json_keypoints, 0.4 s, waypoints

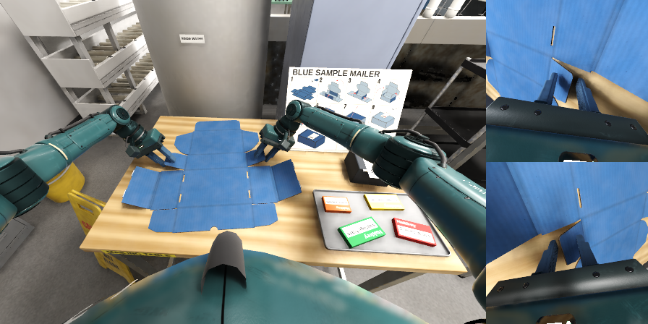R 600 -110 831, 0 47 -88, 1 88 47, 35. L 601 232 830, -1 -47 -88, 0 88 -47, 35. Base. Head -4 47. Camera 109 -6 1334, 68 -5 -73, -7 -100 0
{"right": {"points": [599.7, -166.0, 936.4, 599.8, -133.9, 817.6, 600.4, -85.2, 843.6]}, "left": {"points": [602.1, 288.0, 935.8, 601.3, 256.2, 816.8, 601.2, 207.3, 842.7]}, "base": [0.0, 0.0, 0.000], "head": [-0.069, 0.820]}

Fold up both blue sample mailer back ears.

{"right": {"points": [600.5, -160.7, 941.4, 600.8, -128.8, 822.4, 601.6, -80.1, 848.3]}, "left": {"points": [602.8, 281.7, 940.1, 602.0, 250.0, 821.1, 601.9, 201.1, 846.9]}, "head": [-0.068, 0.820]}
